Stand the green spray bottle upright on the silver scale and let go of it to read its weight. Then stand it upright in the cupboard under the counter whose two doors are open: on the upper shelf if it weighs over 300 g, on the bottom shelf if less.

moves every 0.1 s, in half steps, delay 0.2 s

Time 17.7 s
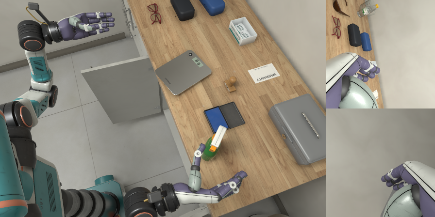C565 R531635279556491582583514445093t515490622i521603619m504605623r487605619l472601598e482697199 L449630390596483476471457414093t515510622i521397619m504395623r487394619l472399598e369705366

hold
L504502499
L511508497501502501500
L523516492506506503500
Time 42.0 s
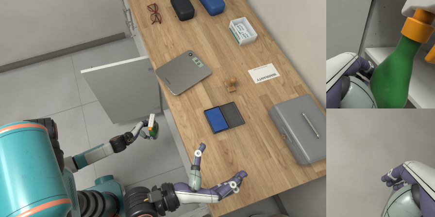C565 R532635279556492582582514445093t515490622i521603619m504605623r487605619l472601598e504705216 L479798357584554498498500400074t515493623i520403621m504405623r487411619l472412604e369755294

hold
L500498500
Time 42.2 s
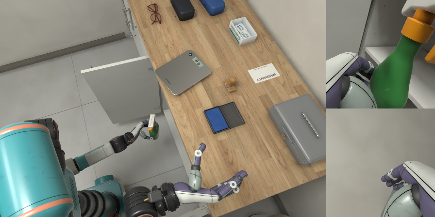C565 R532635279556491582583514445093t515490622i521603619m504605623r487605619l472601598e504705216 L479799357584554498498500400074t515493623i520403621m504405623r487411619l472412604e370755292

hold
hold
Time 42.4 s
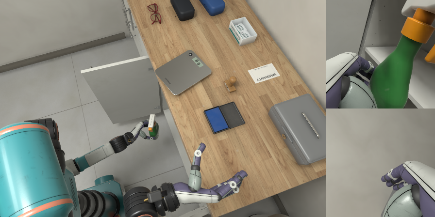C565 R532635279556491582583514445093t515490622i521603619m504605623r487605619l472601598e504705216 L479799357584554498498500400074t515493623i520403621m504405623r487411619l472412604e370755292

L508498503500502500500
L521498510
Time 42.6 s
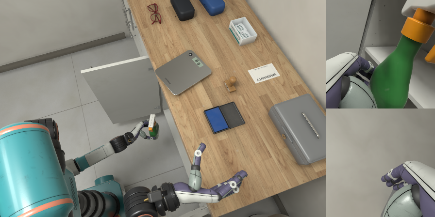C565 R532635279556492582583514445093t515490622i521603619m504605623r487605619l472601598e504705216 L479799358584554498498500400074t515493623i520403621m504405623r487411619l472412604e370755292

L544498519501504499500e522516551
R500500500 L563500527501506499500e530520579
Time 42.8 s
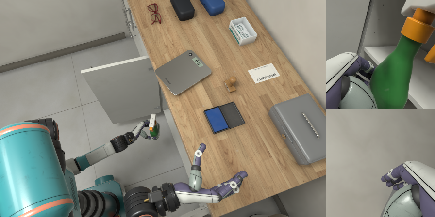C565 R531635278556491582582514445093t515490622i521603619m504605623r487605619l472601598e504705216 L482799358584554497497500400074t515493623i520403621m504405623r487411619l472412604e372756294

R500500503 L579500537500508500500
L587498540500508500500
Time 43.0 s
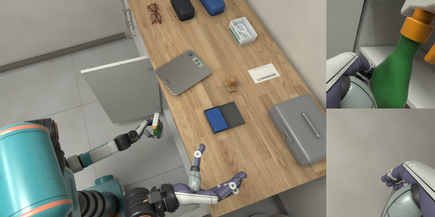C565 R531635279556492582583514445093t515490622i521603619m504605623r487605619l472601598e504705216 L491799362584554495494500400074t515493623i520403621m504405623r487411619l472412604e375758303

L592498539500508500500
L592500539500508500500
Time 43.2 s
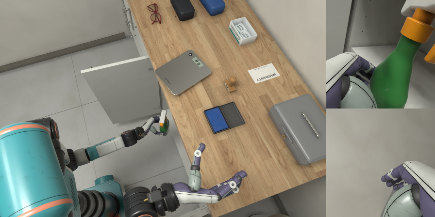C565 R531635279556492582583514445093t515490622i521603619m504605623r487605619l472601598e504705216 L499799366584554493491500400074t515493623i520403621m504405623r487411619l472412604e383760311

L593500540500510500500e580494573
L592498539500510500500e584486571
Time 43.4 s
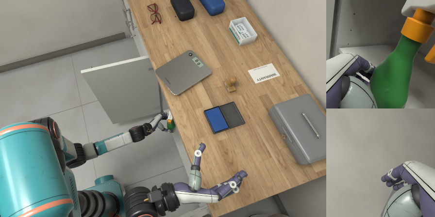C565 R531635279556492582583514445093t515490622i521603619m504605623r487605619l472601598e504705216 L512800371584553489487500401074t515493623i520403621m504405623r487411619l472412604e392761318

L587500538500508500500e586480559
L583504533501508501500e589476547
